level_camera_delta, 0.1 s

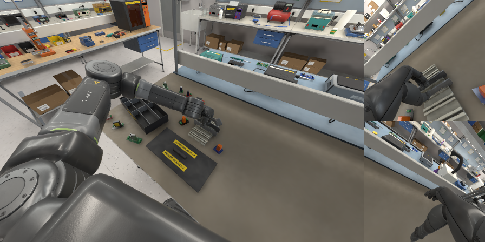R 534 246 107, 0 100 0, 79 0 62, 96, tips 15 -12 123, 21 106 124, 4 106 125, -13 107 122, -28 104 102. L 124 502 407, 4 100 5, -63 6 -77, 10, tips 15 -34 125, 23 -60 126, 6 -59 125, -10 -40 66, -21 -39 60. Base. Head 23 49. Camera 1421, -1 76 65, 100 1 0

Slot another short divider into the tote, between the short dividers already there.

R500500500 L499513500500500500499t500500500i500500500m500500500r500500499l500499499 B500500500
